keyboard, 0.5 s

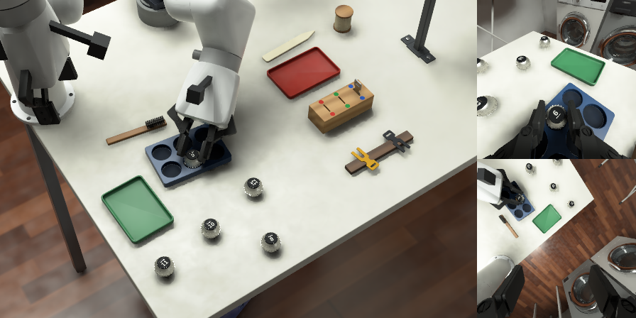R -268 884 769, 18 97 -14, -11 -12 -99, 89. L -83 1154 879, -29 53 -80, -94 0 34, 33. Camera 1197, 0 81 59, 100 0 0

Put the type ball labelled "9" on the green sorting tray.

L> a21 r31 s22 e1 x10
